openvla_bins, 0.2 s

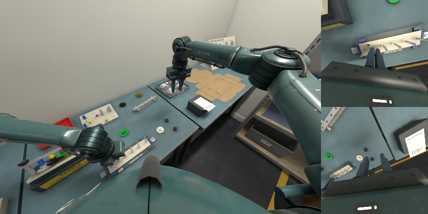R 86 -96 575, 0 72 70, 93 -25 26, 33. L -191 215 456, -4 60 80, 97 -17 17, 5. Base. Camera 542, 0 -72 -70

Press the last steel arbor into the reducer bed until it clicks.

128 128 128 128 128 128 76 128 129 129 128 111 111 1 128 128 128
